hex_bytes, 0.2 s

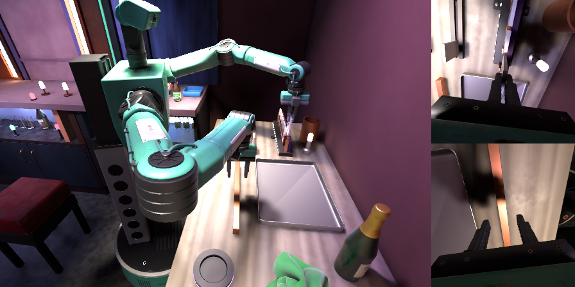R 73 513 605, -1 100 0, -100 -1 5, 49. L 334 426 882, 0 100 0, 99 0 -14, 7. Base. Camera 614, -1 53 85, 100 1 0

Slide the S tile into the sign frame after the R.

7FC7FF9748008068708D9800800800800800800F60800800800
